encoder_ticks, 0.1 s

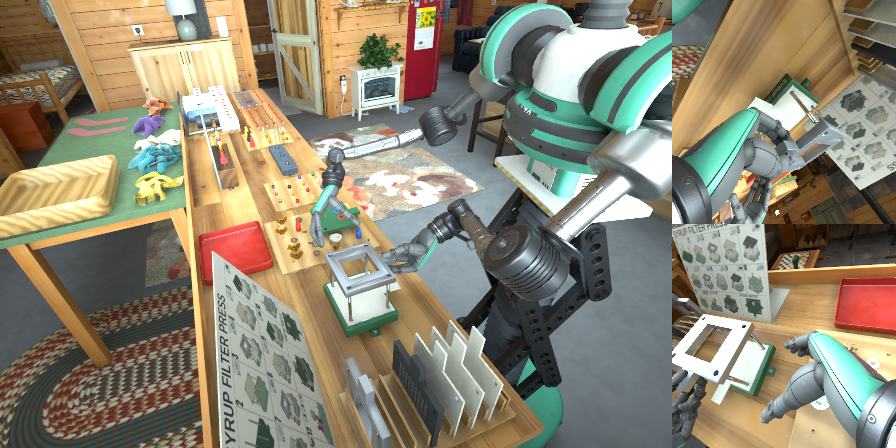R joints 24 31 -26 73 81 -66 2, 474 -143 114, -41 61 -68, 91 33 -25, 96, tips 15 -12 123, 21 106 124, 4 106 125, -13 107 122, -28 104 102. L joints 45 13 -110 98 -15 -98 -71, 372 3 123, 99 11 11, -10 -10 99, 9, tips 16 -33 124, 24 -57 125, 6 -56 125, -10 -43 56, -22 -42 51. Torso joints 438. Base. Camera 528 661 719, -5 -81 -58, -99 10 -5
2321,2402,1749,2882,2965,1302,2069,96,15,-12,123,21,106,124,4,106,125,-13,107,122,-28,104,102,2558,2200,802,3160,1876,931,1244,9,16,-33,124,24,-57,125,6,-56,125,-10,-43,56,-22,-42,51,438,0,0,2048

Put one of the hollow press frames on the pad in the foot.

2320,2402,1749,2884,2965,1303,2070,96,15,-12,123,21,106,124,4,106,125,-13,107,122,-28,104,102,2552,2195,796,3148,1862,932,1256,0,22,-84,89,18,-29,110,4,-30,109,-10,-43,56,-21,-41,51,438,0,0,2048
